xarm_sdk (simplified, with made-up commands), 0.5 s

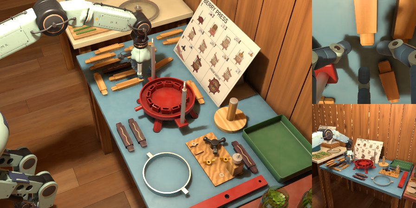R 629 -191 57, 0 0 -100, 76 65 0, 39, tips 0 -28 147, 24 14 146, -24 14 146. Base. Camera -114 -1126 1136, 45 51 -73, 74 -67 -1
arm.set_servo_cartesian([629.1, -190.5, 56.8, -179.8, -0.1, 130.9])
arm.set_gripper_position(236)
arm.move_thumb(0.0, -27.7, 146.8)
arm.move_index(23.9, 14.0, 146.4)
arm.move_middle(-23.9, 14.0, 146.4)
base.move(0.0, 0.0, 0.0)

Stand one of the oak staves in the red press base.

arm.set_servo_cartesian([635.4, -190.8, 53.1, -180.2, 0.0, 134.0])
arm.set_gripper_position(237)
arm.move_thumb(0.0, -27.8, 146.8)
arm.move_index(23.8, 14.1, 146.6)
arm.move_middle(-23.8, 14.1, 146.6)
